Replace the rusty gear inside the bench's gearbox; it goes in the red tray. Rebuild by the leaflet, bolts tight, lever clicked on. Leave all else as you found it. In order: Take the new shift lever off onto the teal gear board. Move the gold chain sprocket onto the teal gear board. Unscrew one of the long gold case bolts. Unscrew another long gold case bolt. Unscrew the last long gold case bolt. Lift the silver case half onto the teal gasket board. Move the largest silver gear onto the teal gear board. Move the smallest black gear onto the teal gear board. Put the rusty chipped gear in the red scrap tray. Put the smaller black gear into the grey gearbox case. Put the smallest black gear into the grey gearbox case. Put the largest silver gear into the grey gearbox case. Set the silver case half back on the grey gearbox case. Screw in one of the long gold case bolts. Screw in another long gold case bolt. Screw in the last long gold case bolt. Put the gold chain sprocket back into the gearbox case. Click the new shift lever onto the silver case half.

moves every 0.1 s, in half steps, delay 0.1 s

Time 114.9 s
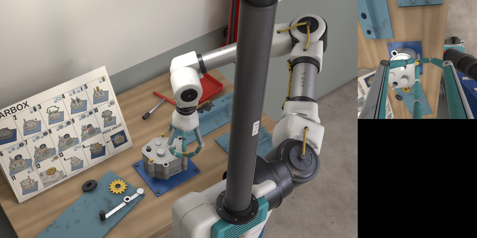C548 R507807492500600500492500400013t500487699i511507699m489507699e589710515

R500498498500666500500t500504500i496498500m504498500
R500498498500658500500t500499500i499500500m500499500
R500498498500618500500t500504499i494497498m505497498e500492496
Rt500506497i491496496m508495496
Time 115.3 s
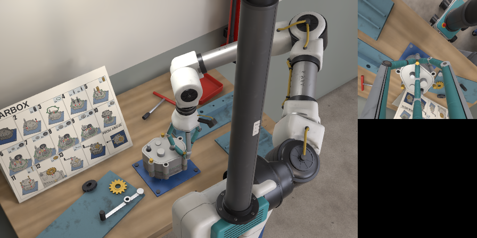C548 R507807492500600500419500442009t500489699i510505700m491505700e588708514

hold
Rt500505499m507495498
R498496496500504500500t500503500i494498498m505496499
Rm505496498
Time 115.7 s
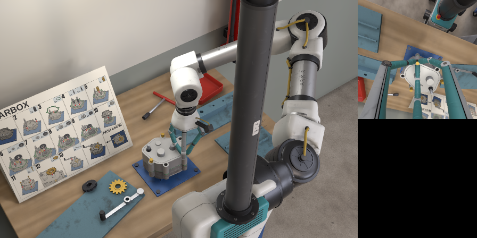C548 R507808492500600500409500459006t500490699i509504699m492505699e588707514

Rt500504499
hold
R500498498500492500500
R500498498500450500500
R500498498500402500500
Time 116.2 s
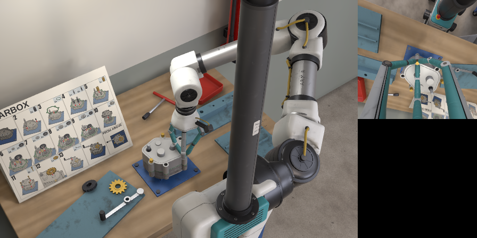C548 R507807492500600500409500459006t500490699i509504699m492505699e588707514

R500498496500364500500e512518502
R498498498500344500500
R498498498500336500500t500505498i494495497m508497497e510514502
R498498498500334500500i494494497m510497497
